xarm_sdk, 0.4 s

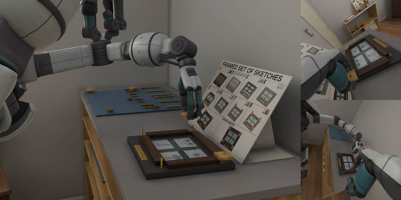R 342 -444 384, 0 0 -100, 71 71 0, 16, tips 24 32 133, 26 84 135, 8 55 93. L 747 -95 97, 0 0 -100, 9 100 0, 39, tips 21 -27 153, 30 -86 154, 5 -87 154. Base. Camera 167 -1109 427, 38 90 -24, 92 -39 0
right.set_servo_cartesian([342.3, -444.4, 383.8, -180.0, -0.1, 135.0])
right.set_gripper_position(116)
right.move_thumb(24.1, 32.4, 132.8)
right.move_index(25.6, 83.5, 134.7)
right.move_middle(8.5, 54.6, 92.8)
left.set_servo_cartesian([747.2, -95.2, 96.9, 179.8, -0.2, 174.6])
left.set_gripper_position(279)
left.move_thumb(21.2, -27.0, 153.0)
left.move_index(29.9, -86.3, 154.3)
left.move_middle(5.5, -86.5, 154.3)
base.move(0.0, 0.0, 0.0)

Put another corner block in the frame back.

right.set_servo_cartesian([342.2, -444.1, 383.7, -180.1, -0.1, 135.0])
right.set_gripper_position(117)
right.move_thumb(24.1, 32.2, 132.8)
left.set_servo_cartesian([747.8, -123.1, 86.5, 180.0, 0.3, 170.6])
left.set_gripper_position(173)
left.move_thumb(21.6, -40.6, 150.3)
left.move_index(29.7, -78.6, 152.6)
left.move_middle(5.6, -81.6, 152.7)
base.move(0.0, -0.1, 0.0)
